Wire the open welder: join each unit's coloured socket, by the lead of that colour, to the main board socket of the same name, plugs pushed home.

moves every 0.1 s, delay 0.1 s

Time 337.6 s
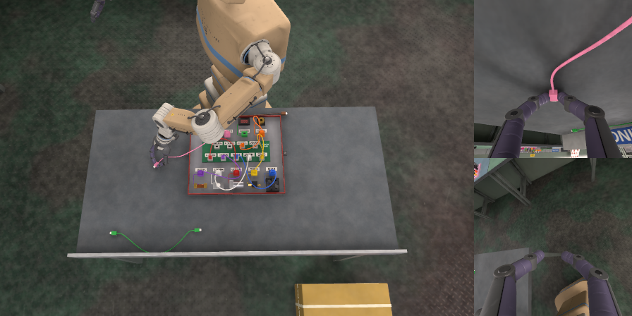C570 R357788512450581469510541591027t500478646i500521647e404731585 L415855374465586462573499432009t500515646i500489646e479766376

Lt500472484i500535477
L502498501i500535477
L504486501502500500500
L509472501504500499500t500476487i500533480
L520461501509499497500t500482491i500525487
L531457502514499496500t500482492i500524488e529471477
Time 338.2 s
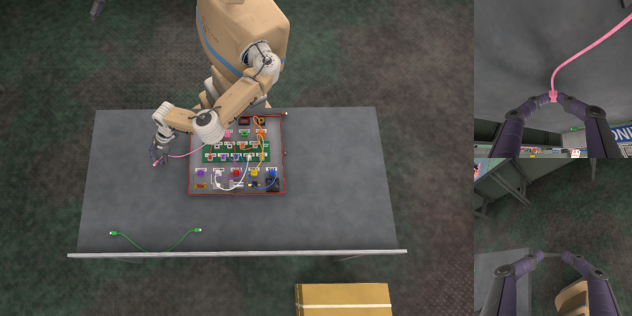C570 R357788512450581469510541591027t500478646i500521647e404731585 L418848375466587466573502432007t500513645i500489646e484760371

L538456502518498495500t500480490i500527485e538470475
L541459503519497494500t500477488i500531481e539474479
L542460504519496493500t500474486i500534478e540472483
L543461506519496493500t500473485i500536477e540470488
L543464507520496493500e539473492
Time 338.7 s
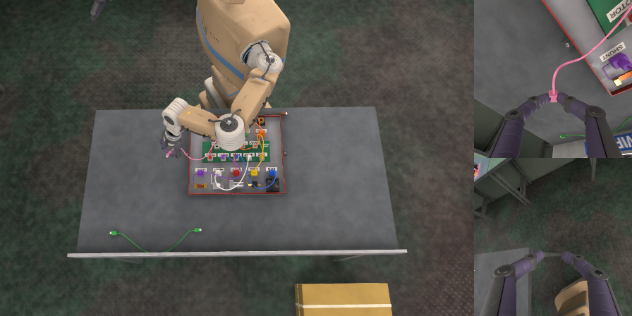C570 R358788512450581469510541591027t500478646i500521647e404731585 L438827377475597493577516438007t500513645i500489646e505745361

L544468507520495492500e537481494
L543473507519495492500e534487496
L543477507519495492500e534493496
L542483508519495492500e531501496
L540489508518495492500e527510495
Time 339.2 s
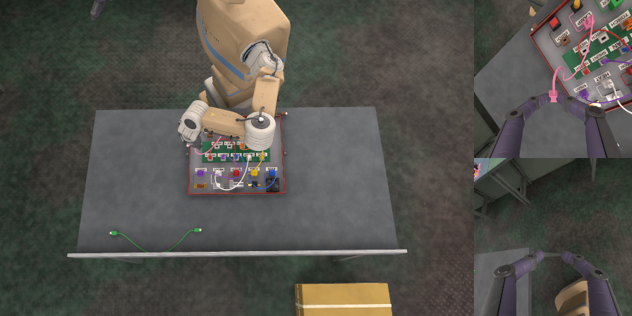C570 R358788511450581469510541591027t500478646i500521647e404731585 L460812382485596525585525453007t500513645i500489646e526739358

L537496509518495491500
L534501511518495491500
L532505512518495491500
L532508512518495491500
L531510511517495491500t500476487i500533480
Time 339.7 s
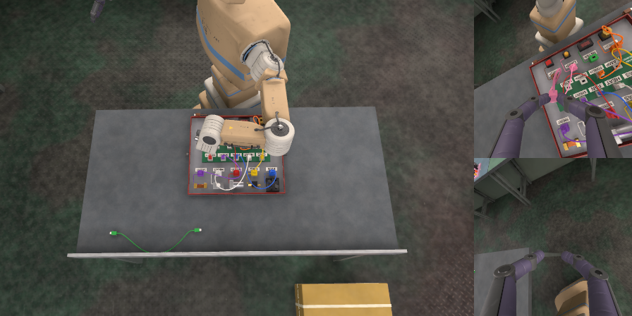C570 R358788511450581469510541591027t500478646i500521647e404731585 L479812388495584554592525470007t500513645i500489646e538748356

L532513511517495491500t500482491i500525487
L534516510517494491500t500488495i500516493
L537520508516493490500
L542524503514493490500i500517492
L546528498512494491500
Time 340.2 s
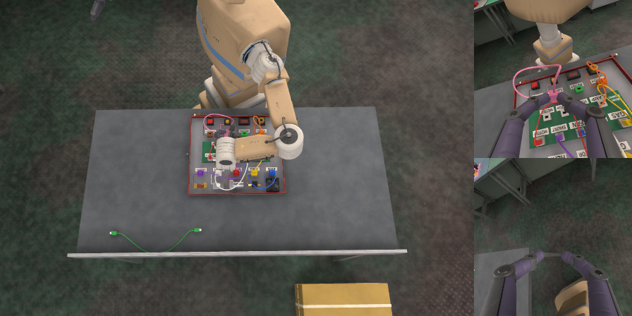C570 R358788511450581469510541591027t500478646i500521647e404731585 L497821393500564577598515487008t500513646i500489646e547757357

L548532495511493492500t500486494i500519491
L545531493509494493500t500483492i500523488
L538526493506495494500t500480491i500526486
L529519494504497495500t500478489i500530483
L515509497t500476487i500533480
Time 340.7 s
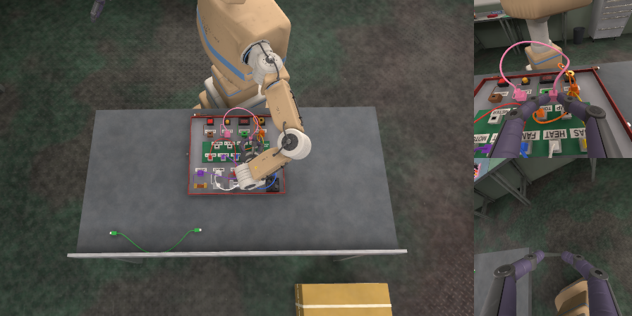C570 R358788511450581469510541591027t500478646i500521647e404731585 L520836390498550587600504501008t500513646i500489646e549763357

L505502500499500499500t500477488i500532481
Lt500480490i500528484
Lt500486494i500520491
L500498501500500500500t500488495i500517492
hold
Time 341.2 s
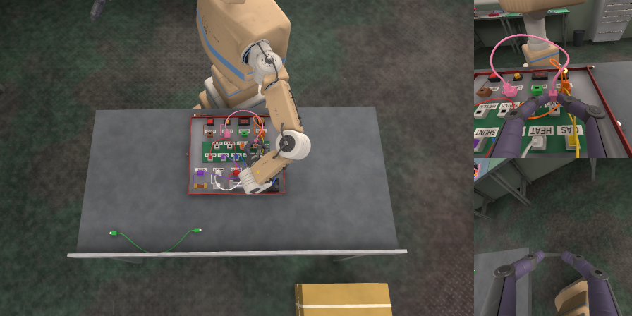C570 R358788511450581469510541591027t500478646i500521647e404731585 L522838389498549587600502501008t500513646i500489646e549764357

L499501503499499500500
L496505507496498500500
L496509507496498500500
L498513504t500486494i500519491
L499514502499499500500t500487494i500518492
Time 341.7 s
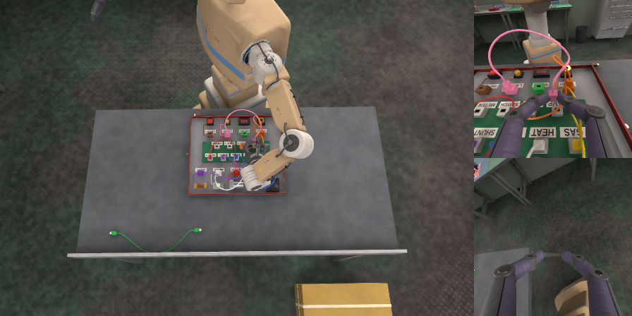C570 R358788511450581469510541591027t500478646i500521647e404731585 L520842391496553585600502503008t500513646i500489646e551764358

L500510501
L501505501
hold
L502499499
L504498496
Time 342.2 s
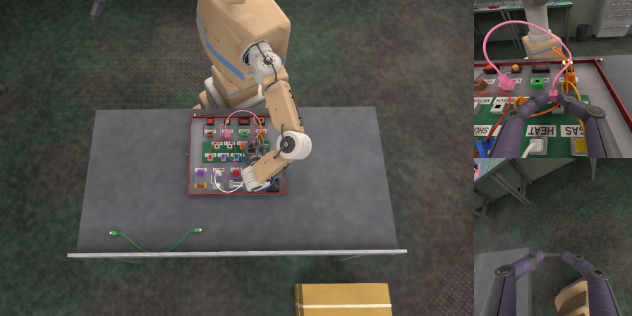C570 R358788511450581469510541591027t500478646i500521647e404731585 L521846391496553585600502504008t500513646i500489646e550765358

L505498494
L506499493
L505499494
hold
L500498501
